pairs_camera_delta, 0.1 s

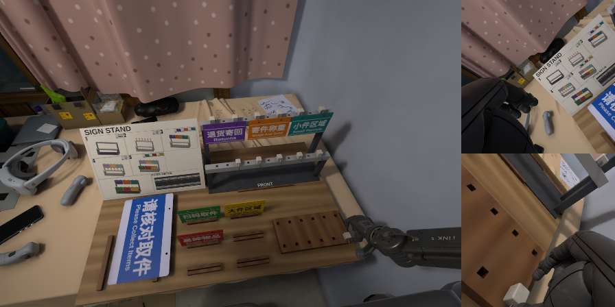R 409 271 719, 10 62 77, -14 -76 63, 17, tips 13 19 104, 13 60 106, 5 37 62, -8 34 55, -18 33 50. L -411 91 235, 0 64 77, 14 76 -64, 81, tips 13 10 103, 18 -89 104, 3 -90 105, -11 -90 102, -24 -88 86. Base. Head -8 50. Camera 821, 0 -64 -77

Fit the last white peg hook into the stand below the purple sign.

R: position x=+0 y=+13 z=+15 rotation rx=-0.1 ry=+0.1 rz=-0.1 grip=-2 thumb thumb_x=+0 thumb_y=+1 thumb_z=+0 index index_x=+0 index_y=-1 index_z=+0 middle middle_x=+0 middle_y=+1 middle_z=-1 ring ring_x=+0 ring_y=+0 ring_z=+0 little little_x=+1 little_y=+0 little_z=-1 | L: position x=+0 y=+0 z=+0 | base forward=+0 left=+0 turn_left=+0.0
